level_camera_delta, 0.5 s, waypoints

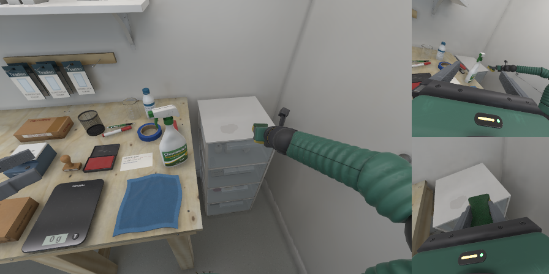R 236 479 545, 6 57 82, 100 0 -7, 45. L -371 291 221, 66 7 74, 73 -25 -63, 110. Base. Head -2 43. Camera 1477, 0 69 73, 100 0 0

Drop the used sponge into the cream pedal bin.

R500500500500500500498 L500500500500500500500 B500500500 E383533
